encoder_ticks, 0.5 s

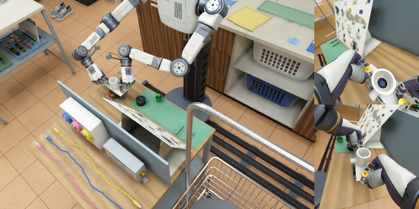R joints 45 33 -40 70 90 -80 -36, 565 -173 79, -36 21 -91, 48 87 1, 10, tips 15 28 124, 15 64 125, 6 43 74, -10 40 65, -22 39 59. L joints 47 -2 -71 83 1 -110 134, 559 -51 81, 37 -18 -91, -42 -91 0, 9, tips 15 -29 124, 15 -64 125, 6 -43 71, -9 -40 63, -21 -39 57. Torso joints 818. Base. Camera 1075 786 1146, -41 -45 -79, -65 75 -8
2559,2422,1595,2843,3074,1137,1633,10,15,28,124,15,64,125,6,43,74,-10,40,65,-22,39,59,2587,2026,1239,2990,2056,792,3577,9,15,-29,124,15,-64,125,6,-43,71,-9,-40,63,-21,-39,57,818,0,0,2048

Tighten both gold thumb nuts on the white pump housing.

2445,2503,1630,3041,2943,1335,1979,0,16,43,120,17,49,121,6,43,68,-10,40,61,-21,40,54,2605,2163,1201,3127,2126,991,3395,0,16,-43,120,17,-52,121,6,-43,66,-9,-41,57,-21,-40,53,818,0,0,2048
